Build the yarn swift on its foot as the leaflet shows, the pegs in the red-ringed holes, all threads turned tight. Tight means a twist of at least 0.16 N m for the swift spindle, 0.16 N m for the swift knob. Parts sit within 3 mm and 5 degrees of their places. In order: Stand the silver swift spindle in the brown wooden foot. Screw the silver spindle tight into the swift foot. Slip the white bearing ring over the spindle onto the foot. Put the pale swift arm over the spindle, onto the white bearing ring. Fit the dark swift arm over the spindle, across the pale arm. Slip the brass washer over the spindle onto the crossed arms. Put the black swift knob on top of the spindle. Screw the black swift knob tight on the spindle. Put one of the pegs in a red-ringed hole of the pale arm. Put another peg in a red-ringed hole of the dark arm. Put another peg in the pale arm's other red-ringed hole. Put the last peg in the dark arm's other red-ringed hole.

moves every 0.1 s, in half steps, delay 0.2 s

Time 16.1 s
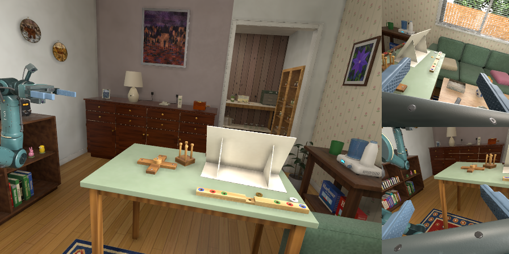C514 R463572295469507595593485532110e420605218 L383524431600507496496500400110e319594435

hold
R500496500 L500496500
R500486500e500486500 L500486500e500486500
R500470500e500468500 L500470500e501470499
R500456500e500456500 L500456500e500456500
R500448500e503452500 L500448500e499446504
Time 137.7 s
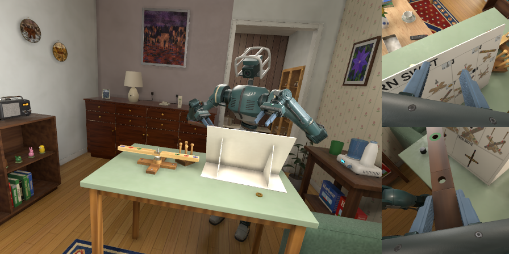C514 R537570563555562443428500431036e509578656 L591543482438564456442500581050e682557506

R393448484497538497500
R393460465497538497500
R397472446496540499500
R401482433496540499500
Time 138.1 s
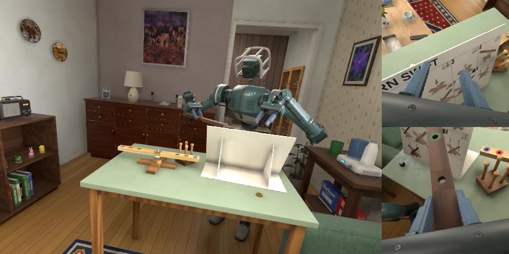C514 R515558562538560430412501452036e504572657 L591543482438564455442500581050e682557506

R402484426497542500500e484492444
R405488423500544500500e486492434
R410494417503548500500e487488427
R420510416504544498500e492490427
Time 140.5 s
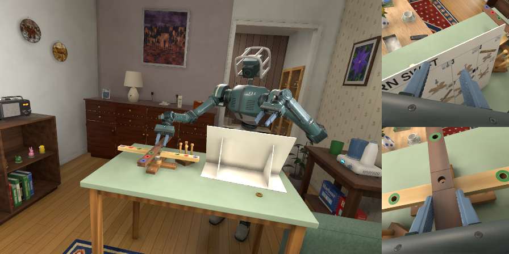C514 R465594504488564424401500515036e507569611 L591543481438565456442500581050e682557506

hold
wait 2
R500500500
R500504500
R500510500
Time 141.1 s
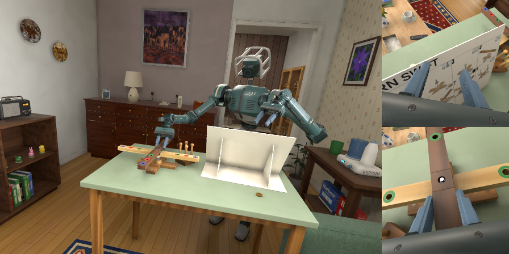C514 R465596504488564424401500515036e507569611 L591543482438565456442500581050e682557506

R501512501
R501512501
R500514503
R499512501
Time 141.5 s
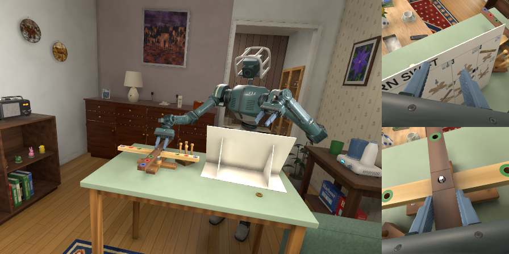C514 R465598504488564424401499515036e508570611 L591543481438565456442500581050e682557506

R499512501
hold
hold
R500500503
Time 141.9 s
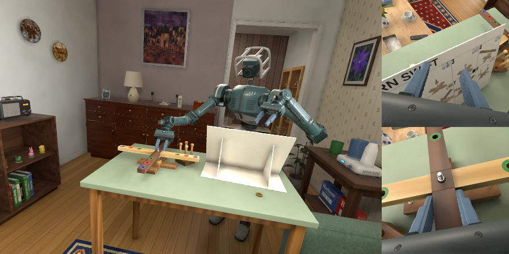C514 R464601504488564424401500515036e508570611 L591543481438565456442500581050e682557506

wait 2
Le516484498
Le534456496
Le547436497
L503498500e547432500
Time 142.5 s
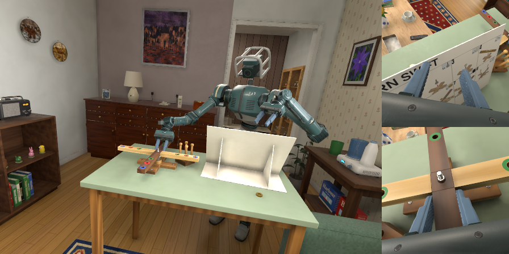C514 R465601504488564424401500515036e508570611 L591543481438565455442500581050e683556506

Le541436503
Le534442505
L500500500e526446505
Re506506497 L501500499e520454505
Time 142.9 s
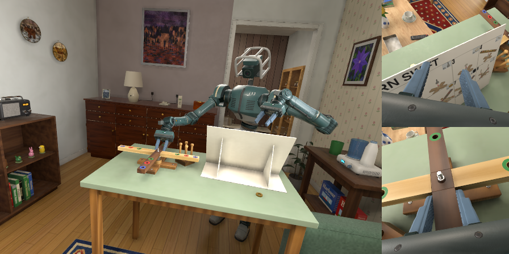C514 R465601504488564424401500515036e508570611 L591543482438565456442500581050e693540506

Le517460505
L503498500500498500500e513466504
L501498501e513468504
Le509474503
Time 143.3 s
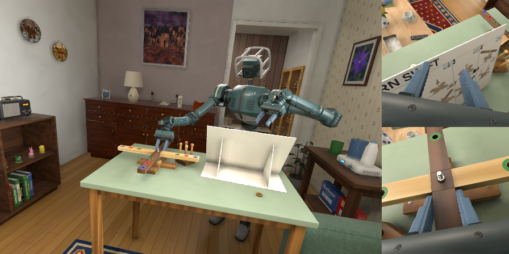C514 R465601504488564424401499515036e509571610 L591543481438565455442500581050e697531507

hold
L500500500
hold
hold
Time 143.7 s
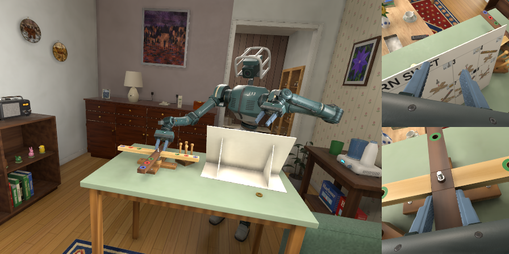C514 R465601504488564424401499515036e509571610 L591543481438565455441500581050e698528507

R500500503500502500516
hold
hold
hold
R501500499
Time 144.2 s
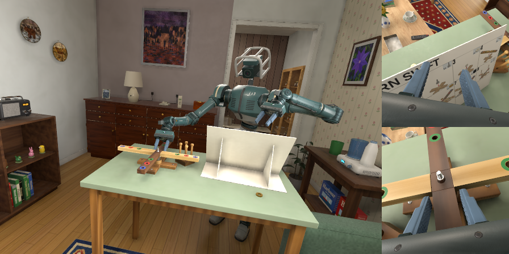C514 R464601504487564424401499516051e509571610 L591543482438565455442500581050e697528507

R501490499 L487488499500504503500
R501476499 L467474497500510503500
R502454507 L445458489500518503500
R503436520 L427446478499524501500e428502457
R508426541500502500500 L427446455497530503500
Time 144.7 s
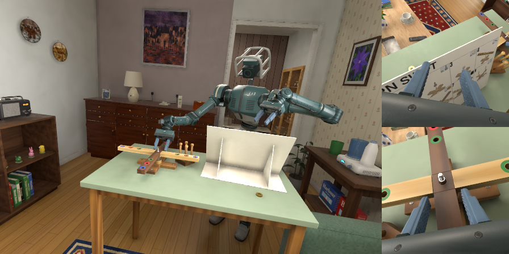C514 R465599504487564424401499516052e509571611 L588541481436564457444500583050e695528505

R516424559500504500500 L437460432497534506500
R520428572500506500500 L468488412497530506500
R522426573 L497510401497526506500
R523426574501504499500 L520530398497522503500
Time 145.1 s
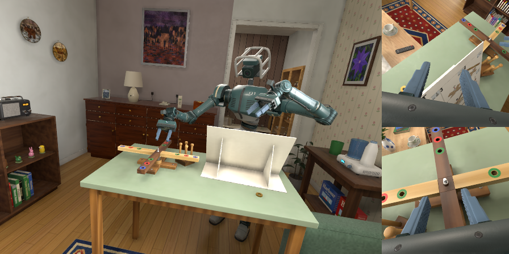C514 R467585512486564424402499517052e505571618 L573531473428563471462500593050e681529498

R525426573 L531542400497520503500
R527428573e486492547 L537552406497520503500
R530430573500500500500e487492543 L542558413499522504500
R529430574500506500500 L542572432499522504500
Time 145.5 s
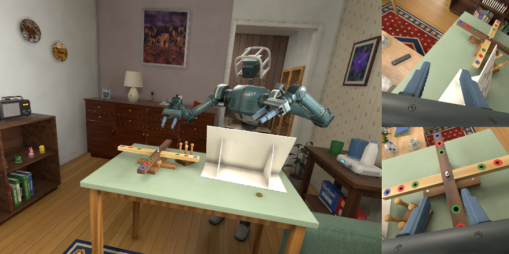C514 R472569527484564425402499521052e501570630 L575536452422560484479500598050e678533497

R523432577501512499500 L540588455497524503500
R525438581501516499500 L531600477497520503500
R532448585500520500500 L520608494499512501500
R540460582500520500500 L510614504499506501500
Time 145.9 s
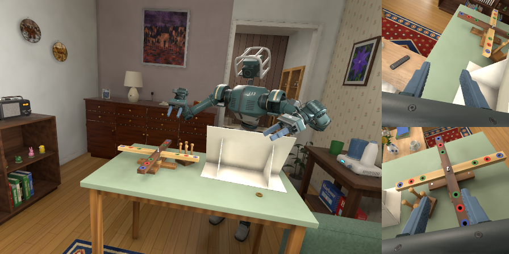C514 R478553544479564426404499526052e498567642 L584553437418558498498500600050e674540496

R543466577500516497500 L506614508
R537476560500512497500e501496525 L503616511
R527484545501510499500 L500616514
R516492524 L499612513499500499500
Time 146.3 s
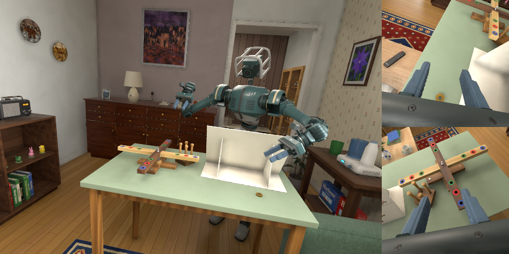C514 R486544561470564429408500538052e497565651 L586576438417556502502500600050e675549499

L499606513
R500500500500500500500 L499584510
L499560507
L499532504
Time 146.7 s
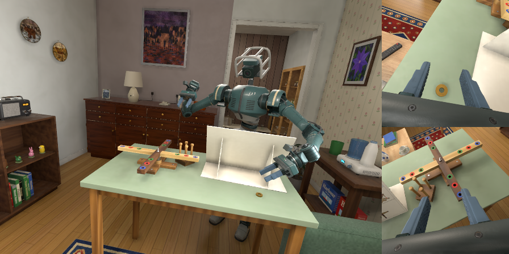C514 R489543565468564431409500542052e497564651 L585599441418557502502500600050e672557502

hold
hold
hold
hold
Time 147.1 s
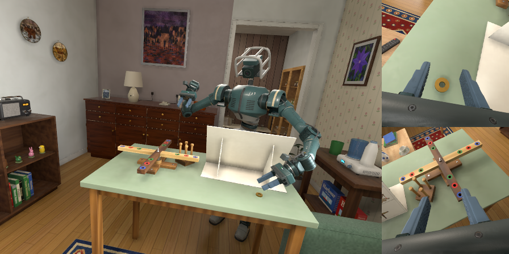C514 R489543565468564430409500542052e497564651 L585605442417556501502500600050e671559503

L500524503501500499500
L497548506
L497558506500500497500
L499546501
L501528501
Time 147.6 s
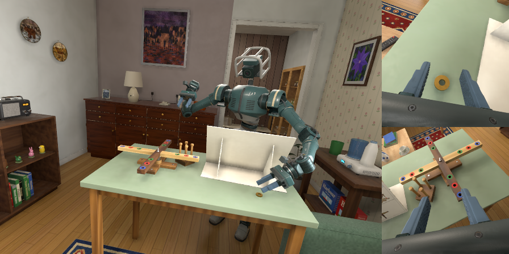C514 R489543565468564431409500542052e497565651 L585611443418557502502500600050e669562504

hold
L500502500
hold
L500500500500500500460
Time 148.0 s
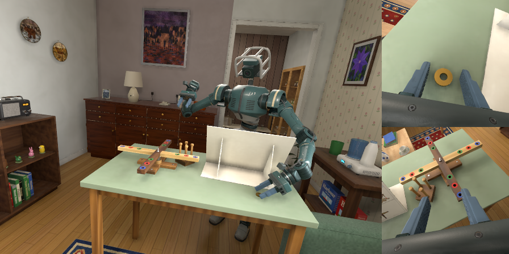C514 R489543565468564430409500542052e497564651 L585616443418558501502500600050e667563504

L501500499500500500460
L501500499500500500460
L500500500500500500465
hold
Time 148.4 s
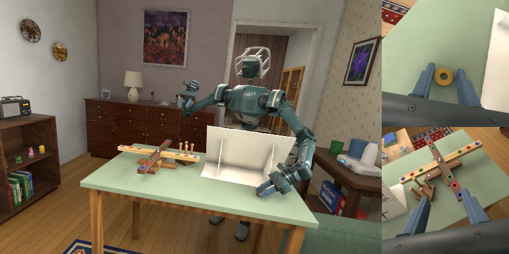C514 R489543565468564430409500542052e497565651 L585616443418558501502500600030e667563504

hold
L500496500
L500482500
L500462497
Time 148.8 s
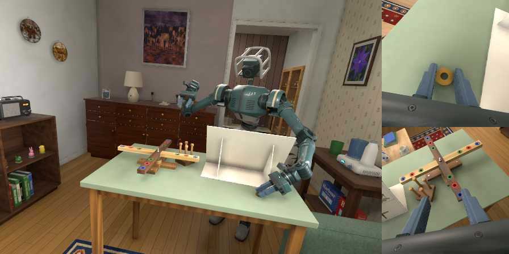C514 R489543565468564430409500542052e497565651 L585616443418558501502500600029e667563504

L503434491
L507414484
L508398477501500501500
L509394476
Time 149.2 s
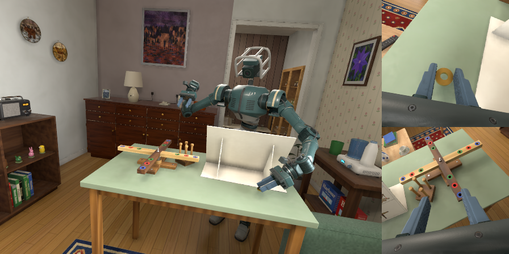C514 R489543565468564430409500542052e497564651 L586604441418558501502500600029e671558502

L511392474
L511392474
L511392474
L509392476
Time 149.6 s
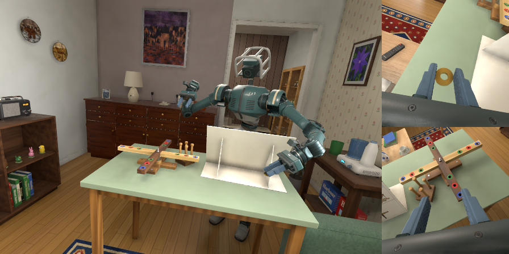C514 R489543565468564430409500542052e497565651 L588582436418558501502500600029e673549499

L508392480
L505392486
L496392499
L485394516
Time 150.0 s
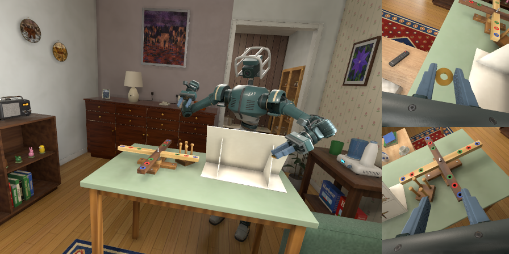C514 R489543565468564431409500542052e497565651 L589562432418558502502500600029e671542496

L471406539
L461424559
L450448576501498501500
L446466586
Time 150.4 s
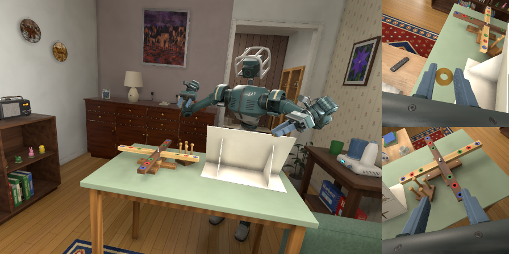C514 R489543565468564430409500542052e497564651 L584540439419558501501500600029e671534495

L443478592
L440482592e507494501
L436484591e499492499
L434482589500502500500
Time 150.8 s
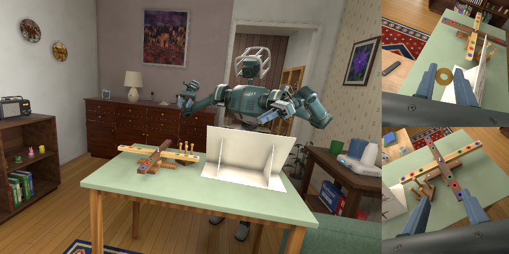C514 R489543565468564431409500542052e497564651 L575534455418558500500500600029e675534496

L433482588
L432482587
L429482584501502501500
L429486584
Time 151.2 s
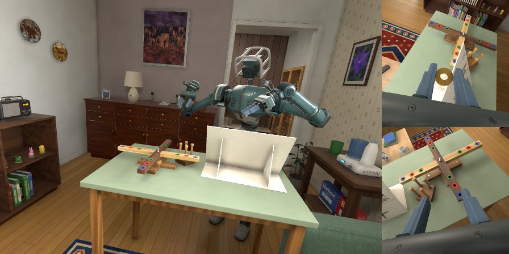C514 R489543565468564431409500542052e497564651 L562531474419558501501500600029e672532495

L436508582500504500500
L448534581
L471566569500504500500
L493588554
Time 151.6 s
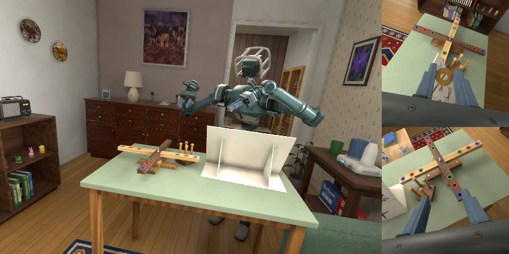C514 R489543565468564431409500542052e497564651 L547532493419558502503500600029e660533492

L511598535
L519594526500502500500
L520574516
L516552509500502500500
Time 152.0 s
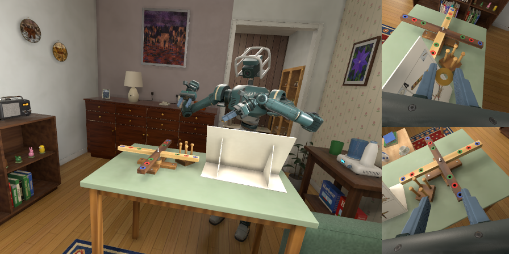C514 R489543565468564430409500542052e497565651 L547548502418558503504500600029e663539494

L507526504
hold
hold
hold
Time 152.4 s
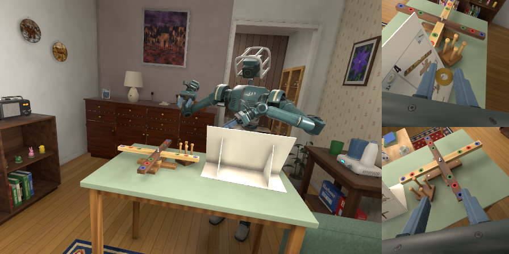C514 R489543565468564430409500542052e497565651 L550557504418558504505500600029e668543496

hold
B500499500
B501497502
L500500500 B502495504
B503492505
B504489507
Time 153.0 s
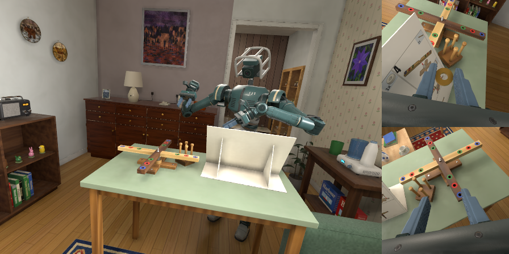C514 R489543565468564430409500541052e496565651 L550557504418557504505500600029e668543496

B505485509
B506483510
B506480512
B507478514
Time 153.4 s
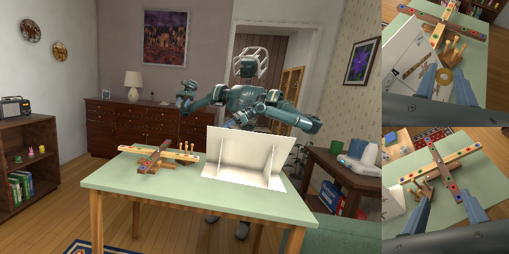C514 R485543564470564430408500539052e489565650 L547557504418557502503500600029e665543500

B508475515
B510473516
B511471518
B511469520
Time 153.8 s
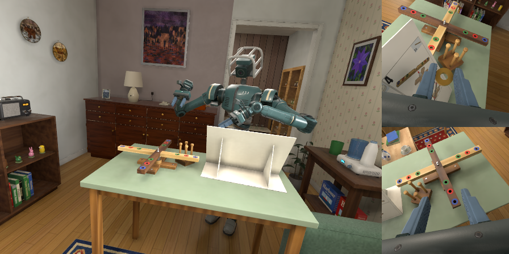C514 R478543562472564429407500536052e478564649 L542557505418557499499500600029e660543506

B511467521
B512466521
B513464522
B513463523
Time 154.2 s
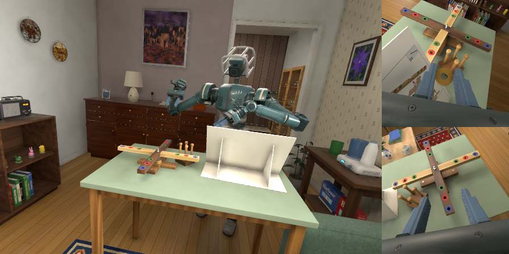C514 R468543559477564427405500530052e463564645 L535557506418557494493500600029e653543513

B514461524
B514460525
B514460525
B514460526
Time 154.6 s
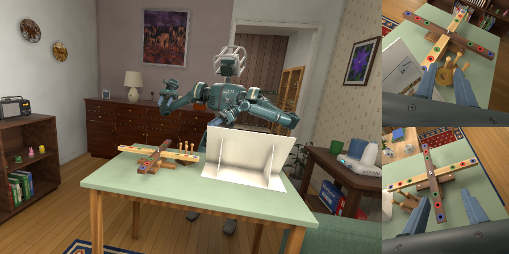C514 R458543555481564426403500525052e449564641 L528557506419557490487500599029e646543519

B515459526
B515458526
B515458525
B515459525
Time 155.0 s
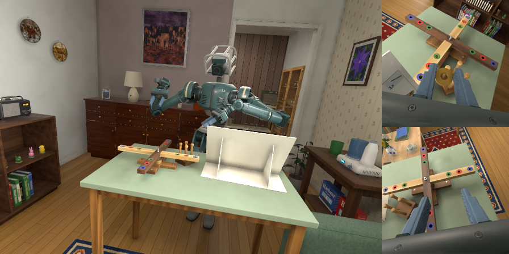C514 R444543549487564425401500516052e426564633 L519557505420557483479500598029e633543530

B514460525
R500500500 B514460525
B514461525
B514462524
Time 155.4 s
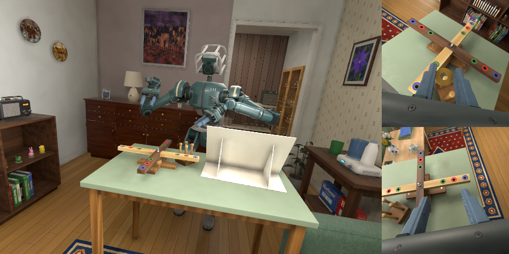C514 R432543542493564424400500509052e408565625 L510557504422558477472500596029e622543537

B513464523
B512465521
B511467520
B511468520
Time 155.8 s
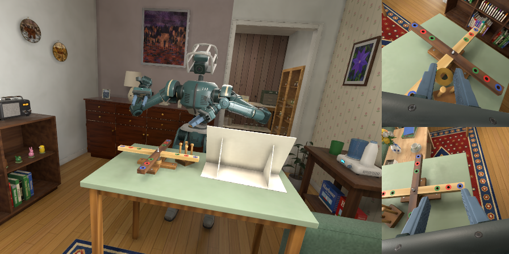C514 R423543536498564424400500503052e396564619 L503557503423558472466500594029e615543542

B511470519
B510472517
B509475515
B508478514
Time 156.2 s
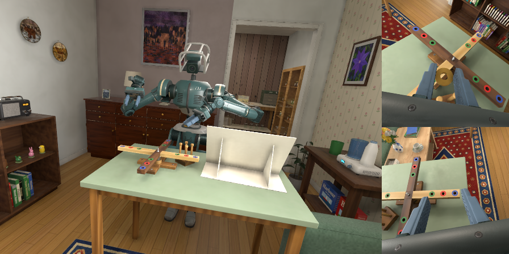C514 R413543529502564424400500497052e380564609 L495557501425558467460500592029e603543548

B507480513
B506482511
B505485509
B504488508
